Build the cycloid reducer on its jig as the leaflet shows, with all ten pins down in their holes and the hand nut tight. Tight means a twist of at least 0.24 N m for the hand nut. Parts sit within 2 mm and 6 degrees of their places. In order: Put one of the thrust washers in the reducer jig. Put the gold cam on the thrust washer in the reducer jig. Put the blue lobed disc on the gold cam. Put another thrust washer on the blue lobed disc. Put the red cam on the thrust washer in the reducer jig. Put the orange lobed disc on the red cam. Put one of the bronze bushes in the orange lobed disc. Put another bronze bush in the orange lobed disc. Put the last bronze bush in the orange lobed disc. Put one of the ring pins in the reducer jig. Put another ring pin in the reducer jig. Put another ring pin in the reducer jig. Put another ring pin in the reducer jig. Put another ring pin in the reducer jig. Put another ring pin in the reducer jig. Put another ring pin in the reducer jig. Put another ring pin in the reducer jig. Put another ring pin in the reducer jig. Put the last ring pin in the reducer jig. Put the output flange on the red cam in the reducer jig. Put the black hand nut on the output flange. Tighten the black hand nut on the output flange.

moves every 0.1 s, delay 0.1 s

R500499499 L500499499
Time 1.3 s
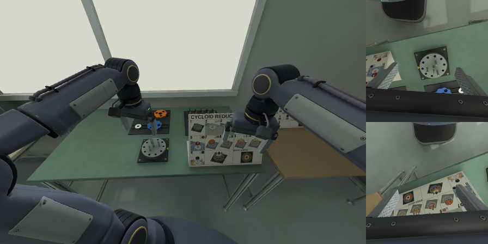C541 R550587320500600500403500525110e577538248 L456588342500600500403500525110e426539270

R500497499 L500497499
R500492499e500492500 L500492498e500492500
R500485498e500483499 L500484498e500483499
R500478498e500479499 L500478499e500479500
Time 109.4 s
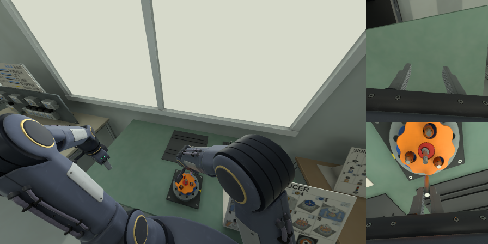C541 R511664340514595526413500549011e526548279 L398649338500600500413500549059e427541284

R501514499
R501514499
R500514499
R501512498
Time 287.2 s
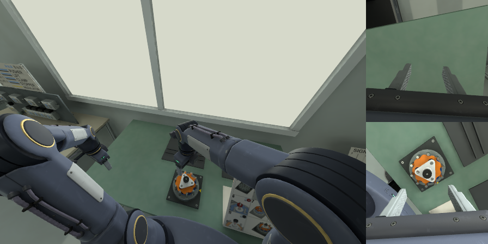C541 R503633328500600500567500574080e536539266 L398649338500600500413500549059e427541284

hold
hold
hold
hold
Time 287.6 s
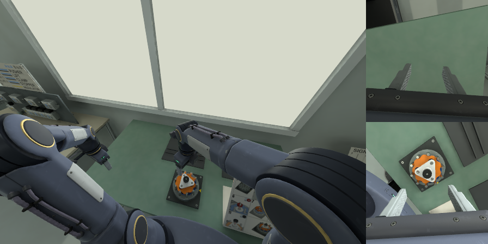C541 R503633328500600500567500574080e536539266 L398649338500600500413500549059e427541284

done
